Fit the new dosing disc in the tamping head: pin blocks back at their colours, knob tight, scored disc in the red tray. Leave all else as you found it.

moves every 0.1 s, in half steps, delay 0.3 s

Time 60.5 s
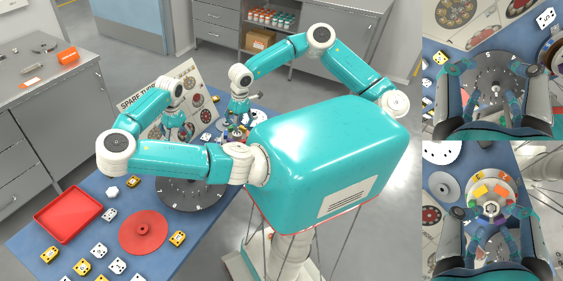C544 R523689464501600500464500407045t500470623i529500623m500529623r471500623e589618485 L464685439500600500540500592070t500542623i543500623m500458623r458500623e438632371

hold
hold
R501500502
R501506504
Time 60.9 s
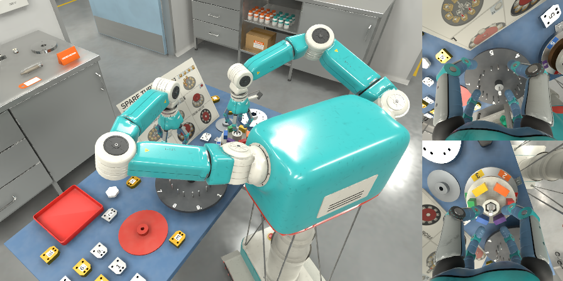C544 R523689464500600500464500407045t500470623i529500623m500529623r471500623e589619485 L463685438500600500540500592070t500542623i543500623m500458623r458500623e438631370

R500524503
R501540502 L502498499
R502544499
R502538499
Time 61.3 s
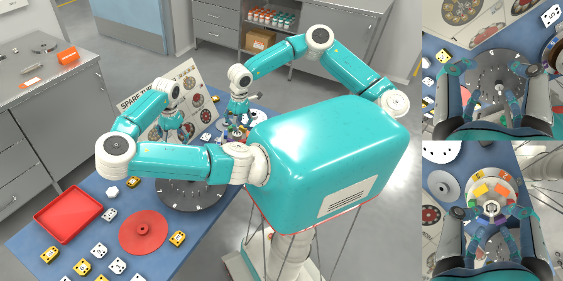C544 R523690464500600500464500407045t500470623i529500623m500529623r471500623e589619486 L463685438500600500540500592070t500542623i542500623m500458623r458500623e438631370

R502528499
R502520499
R500510497
R500504497
